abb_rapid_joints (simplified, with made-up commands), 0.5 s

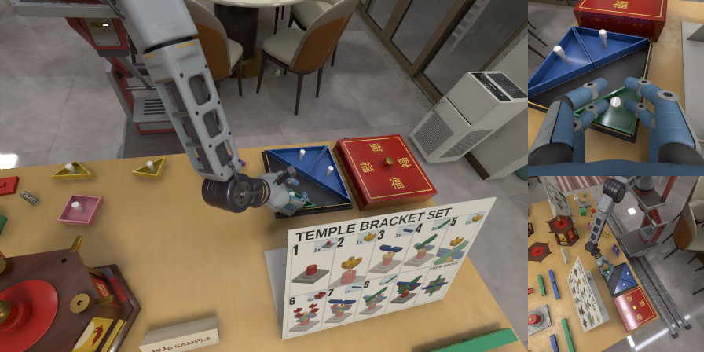R joints -27 86 60 -107 -53 134, 671 488 54, -22 75 -63, 96 27 -1, 23, tips 18 -20 146, 18 19 146, -18 19 146, -18 -19 146. Torso joints 612. Base. Camera 955 274 623, -51 21 -83, 21 97 11
MoveAbsJ [-26.6,86.2,59.6,-107.3,-53.2,134.2], v10, fine, tool0;
g_MoveTo 22.7;
Set_thumb [18.4,-19.6,146.1];
Set_index [18.4,19.1,146.2];
Set_middle [-18.4,19.3,146.4];
Set_ring [-18.4,-19.3,146.4];
Set_torso [612.2];
Set_base [0.0,0.0,0.0];

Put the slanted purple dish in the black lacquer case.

MoveAbsJ [-26.7,79.3,69.1,-103.1,-50.9,131.6], v80, fine, tool0;
g_MoveTo 23.1;
Set_thumb [18.4,-19.9,146.1];
Set_middle [-18.4,20.5,146.7];
Set_ring [-18.4,-20.4,146.6];
